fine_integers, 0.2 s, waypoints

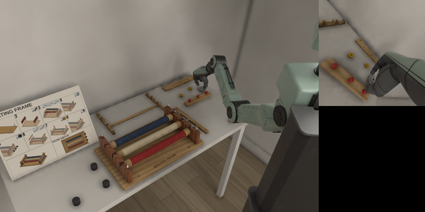R 821 214 900, 13 -18 -98, 73 68 -3, 20, tips 19 29 149, 20 84 150, 8 52 89, -13 49 80. Base. Camera -602 395 1871, 77 4 -63, 8 -100 4
82136,21353,90012,11739,27031,-1707,2008,1904,2912,14854,1979,8424,15010,807,5235,8914,-1349,4850,7968,0,0,0

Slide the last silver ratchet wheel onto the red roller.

85372,20830,89035,10867,25749,-2206,2009,1913,2897,14857,1959,8377,15005,793,5261,8929,-1348,4851,7954,1,0,-4
